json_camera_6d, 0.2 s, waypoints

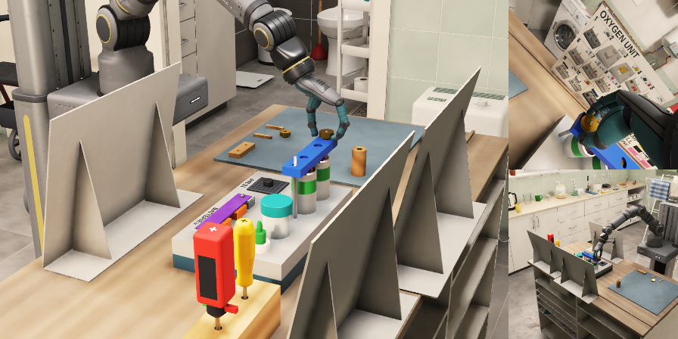R 137 -70 1475, 0 92 39, 88 19 -43, 31, tips 13 18 105, 20 61 106, 6 60 105. Base. Camera 689, -1 -92 -39
{"arm": {"position": [0.137, -0.070, 1.475], "rotation": [0.472, -0.344, 0.812, 0.881, 0.189, -0.433], "gripper": 0.031, "thumb": [0.013, 0.018, 0.105], "index": [0.020, 0.061, 0.106], "middle": [0.006, 0.060, 0.105]}, "base": [0.000, 0.000, 0.000]}

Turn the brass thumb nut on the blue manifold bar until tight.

{"arm": {"position": [0.138, -0.072, 1.472], "rotation": [0.295, -0.381, 0.876, 0.955, 0.107, -0.276], "gripper": 0.031, "thumb": [0.013, 0.017, 0.105], "index": [0.020, 0.061, 0.106], "middle": [0.006, 0.062, 0.106]}, "base": [0.000, 0.000, 0.000]}
